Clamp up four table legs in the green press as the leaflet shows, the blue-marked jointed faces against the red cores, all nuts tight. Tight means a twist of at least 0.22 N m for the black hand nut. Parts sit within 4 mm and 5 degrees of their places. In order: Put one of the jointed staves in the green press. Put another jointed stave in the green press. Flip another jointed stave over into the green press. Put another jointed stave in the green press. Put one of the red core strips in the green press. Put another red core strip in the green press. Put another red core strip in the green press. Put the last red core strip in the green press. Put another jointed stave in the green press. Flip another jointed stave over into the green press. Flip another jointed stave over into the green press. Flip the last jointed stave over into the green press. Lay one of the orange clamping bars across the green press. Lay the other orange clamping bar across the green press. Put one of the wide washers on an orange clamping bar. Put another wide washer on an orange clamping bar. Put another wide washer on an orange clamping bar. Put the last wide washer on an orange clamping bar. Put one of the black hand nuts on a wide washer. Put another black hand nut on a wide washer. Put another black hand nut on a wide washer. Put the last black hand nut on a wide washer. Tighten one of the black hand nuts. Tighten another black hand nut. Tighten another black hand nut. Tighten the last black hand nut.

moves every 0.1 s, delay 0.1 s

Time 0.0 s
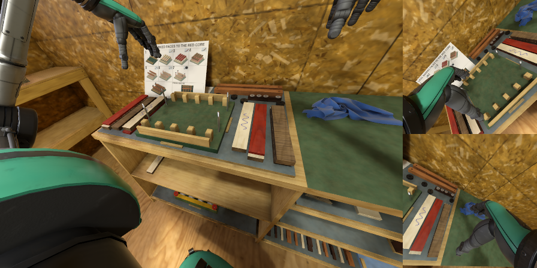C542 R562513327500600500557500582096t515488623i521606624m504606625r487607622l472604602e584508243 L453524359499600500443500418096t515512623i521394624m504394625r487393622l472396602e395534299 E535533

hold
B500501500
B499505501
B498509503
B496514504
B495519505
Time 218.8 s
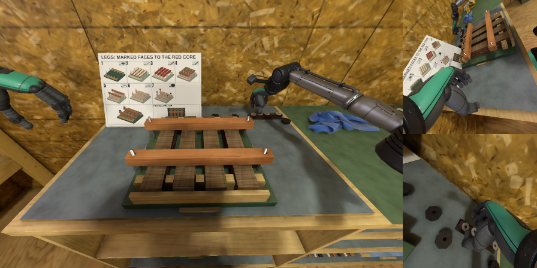C539 R563580390499600501494499600018t517524607i517571608m506543575r490540566l478539559e589538284 L402550319500600500410500456055t515488624i521418626m504419625r487418622l472416609e375545241 E500526

hold
R502505500
R503511500501501500500
R503513500
R501510500
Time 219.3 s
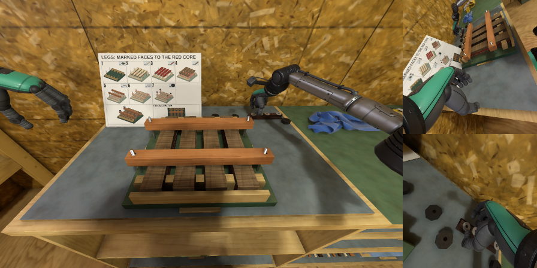C539 R563582390499600502495498600018t517524607i517571608m506543575r490540566l478539559e590540284 L402550319500600500410500456055t515488624i521418626m504419625r487418622l472416609e375545241 E500526

R500507499
R500506499
hold
R500501500
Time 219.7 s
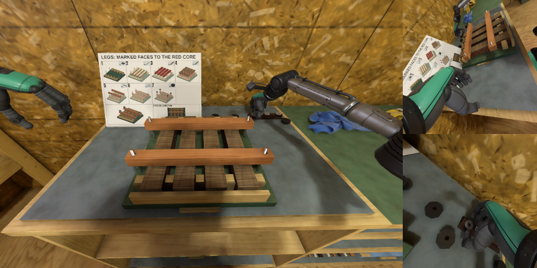C539 R564586390499600502495498600018t517524607i517571608m506543575r490540566l478539559e591541283 L402550319500600500410500456055t515488624i521418626m504419625r487418622l472416609e375545241 E500526

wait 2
Rt500503500i500497500
Rt501505500i501495500
Ri501495500
Ri500495500
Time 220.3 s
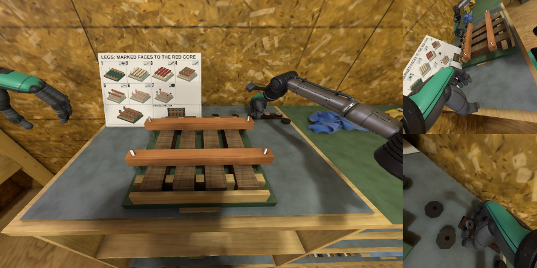C539 R564586390499600502495498600014t517526607i517568608m506543575r490540566l478539559e590541283 L402550319500600500410500456055t515488624i521418626m504419625r487418622l472416609e375545241 E500526

Ri500495500
Rt500501500i501495500
Rt499499499i500499499m500500499
Rt500502498i501498498m500500497r500500497l501500498
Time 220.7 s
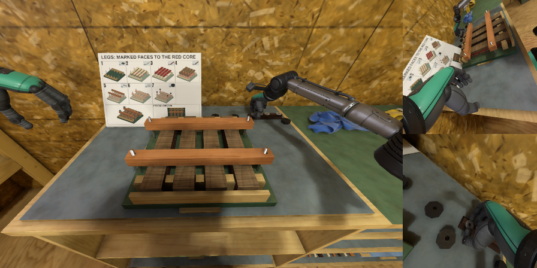C539 R564586390499600502495498600010t518528607i518563608m506543575r490540566l478539559e590541283 L402550319500600500410500456055t515488624i521418626m504419625r487418622l472416609e375545241 E500526

Ri500498498
Rt500504499i500497499m500500497r500500497l501500497
Ri500496499m500500497r500500497
Rm500500497r500500497l500500498
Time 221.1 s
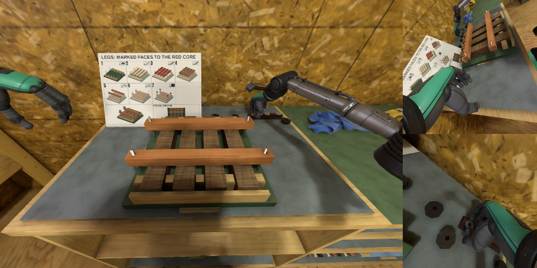C539 R564586390499600502495498600009t518529606i518563607m506543571r490540563l479539557e590541283 L402550319500600500410500456055t515488624i521418626m504419625r487418622l472416609e375545241 E500526

Rt500502499m500500497r500500497l500500498
R500500500
R500496500m500500497r500501498l500501498
R500491500
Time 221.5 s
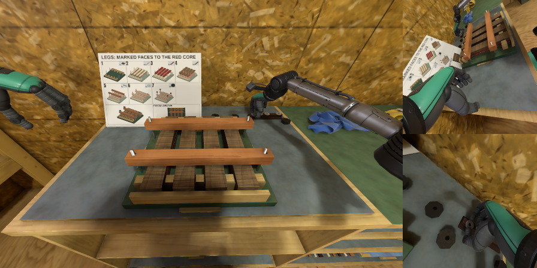C539 R564586390499600502495498600009t518530606i518563608m506543568r490540560l479540554e590541283 L402550319500600500410500456055t515488624i521418626m504419625r487418622l472416609e375545241 E500526

R500481500e500489500
R500471499m500501499r500501499l500501499
R500459496500499499500
R499453490500496500500
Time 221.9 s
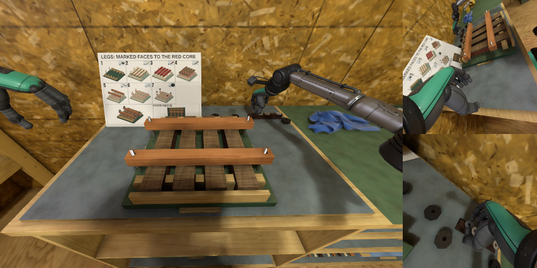C539 R564579389499600502495498600009t518530606i518563608m506544565r490541559l478541553e590538283 L402550319500600500410500456055t515488624i521418626m504419625r487418622l472416609e375545241 E500526

R498457475500491500500
R497467460500487500500
R497477449499484499500e538494471
R495483446499482500500e536497469
